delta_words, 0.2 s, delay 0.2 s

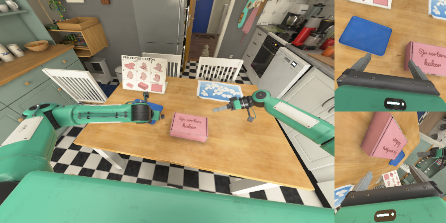R 299 496 449, -79 58 18, -56 -58 -59, 110. L -80 509 419, 13 79 60, 98 0 -21, 110. Base. Head 6 49. Camera 688, 0 75 66, 100 0 0

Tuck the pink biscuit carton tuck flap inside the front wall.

done
